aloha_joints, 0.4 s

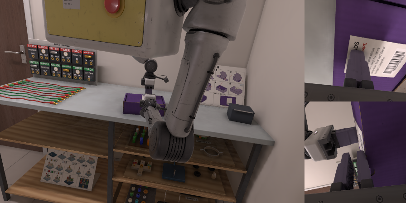R joints -10 -5 -35 92 -75 -7 157, 420 80 91, 88 47 -10, -9 -5 -99, 10. L joints 78 25 -119 85 81 -56 4, 518 133 86, 0 0 -100, -88 -48 0, 0. Torso joints 602. Base. Camera -394 -296 415, 86 38 -34, 43 -90 10
[1.368, 0.429, -2.070, 1.484, 1.412, -0.980, 0.075, 0.00, -0.167, -0.079, -0.603, 1.607, -1.313, -0.117, 2.734, 0.11, 0.602, 0.000, 0.000, 0.000]

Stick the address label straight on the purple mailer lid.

[1.361, 0.426, -2.073, 1.478, 1.407, -0.973, 0.076, 0.00, -0.237, -0.005, -0.636, 1.694, -1.115, -0.168, 2.557, 0.08, 0.601, 0.000, 0.000, 0.000]
